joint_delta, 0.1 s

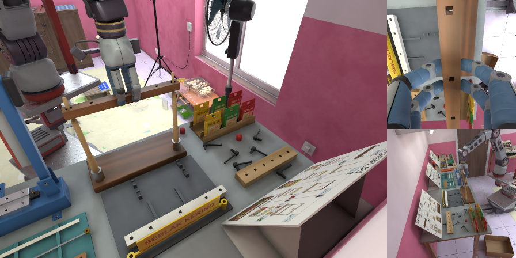R joints 4 28 85 0 67 -156, 875 -38 289, 0 0 -100, -89 46 0, 20, tips 19 -18 146, 18 18 146, -18 18 146, -18 -18 146. Torso joints 415. Base. Camera 1274 -348 572, -41 65 -64, 85 53 1

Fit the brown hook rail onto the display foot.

R500506517500477500485t500518493i500474488m500474489r500524489 B500500500
